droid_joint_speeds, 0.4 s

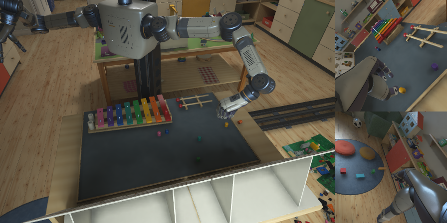R joints 69 62 -38 113 -113 96 -142, 536 -321 252, 0 0 -100, 100 0 0, 96, tips 15 -12 123, 21 106 124, 4 106 125, -13 107 122, -28 104 102. L joints 50 106 -80 68 150 -81 -114, 269 661 65, 2 -4 -100, -46 89 -5, 13, tips 15 -27 124, 15 -67 125, 6 -43 74, -10 -40 66, -21 -39 59. Torso joints 596. Base. Camera 1007 771 720, -66 -36 -66, -48 88 0

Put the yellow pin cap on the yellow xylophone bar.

[0.00, 0.00, 0.00, 0.00, 0.00, 0.00, 0.00, 0.00, 0.000, 0.000, 0.000, 0.000, 0.000, 0.000, 0.000, 0.000, 0.000, 0.000, 0.000, 0.000, 0.000, 0.000, 0.000, 0.00, -0.08, -0.10, -0.17, 0.05, -0.03, -0.13, 0.86, 0.000, 0.000, 0.000, 0.000, 0.000, 0.000, 0.000, 0.000, 0.000, 0.000, 0.000, 0.000, 0.000, 0.000, 0.000, 0.000, 0.000, 0.000, 0.000]
